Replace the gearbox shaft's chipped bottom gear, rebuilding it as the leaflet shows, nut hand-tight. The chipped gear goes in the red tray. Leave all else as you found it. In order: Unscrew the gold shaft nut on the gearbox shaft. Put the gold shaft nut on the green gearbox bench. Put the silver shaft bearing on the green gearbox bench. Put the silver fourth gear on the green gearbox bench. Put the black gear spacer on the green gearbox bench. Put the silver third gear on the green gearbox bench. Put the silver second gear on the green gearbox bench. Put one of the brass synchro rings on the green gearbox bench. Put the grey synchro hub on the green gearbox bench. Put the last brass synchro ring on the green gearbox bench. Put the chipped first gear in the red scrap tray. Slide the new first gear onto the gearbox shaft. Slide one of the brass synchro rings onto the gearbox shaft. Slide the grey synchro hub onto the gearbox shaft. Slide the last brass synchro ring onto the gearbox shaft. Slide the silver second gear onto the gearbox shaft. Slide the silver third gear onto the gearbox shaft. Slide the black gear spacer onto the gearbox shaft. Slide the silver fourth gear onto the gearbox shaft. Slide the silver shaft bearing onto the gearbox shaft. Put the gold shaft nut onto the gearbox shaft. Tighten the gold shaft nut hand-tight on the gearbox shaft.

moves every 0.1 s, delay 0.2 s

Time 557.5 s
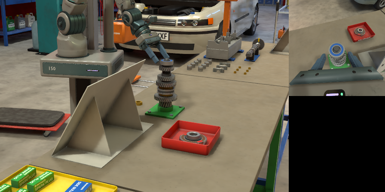C517 R519597683557573462444500417073e443482731

R485534513507491516500
R484534514507492516496
R484533514507492516500
R485532514507492516496
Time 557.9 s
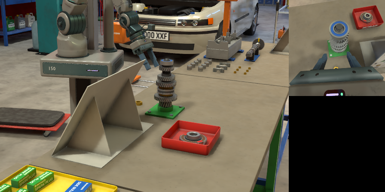C517 R511609691544586474454497411065e445483729

R484532513507492516500
R484532513507492515496
R484532514507492515500
R485533512506492515497
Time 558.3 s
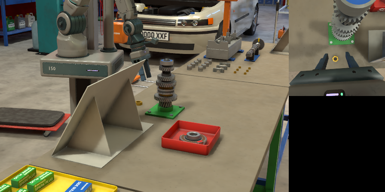C517 R503625697522597490467497406053e457491723

R486535511505493513500
R490533508504495509500
R495526503
R498516501
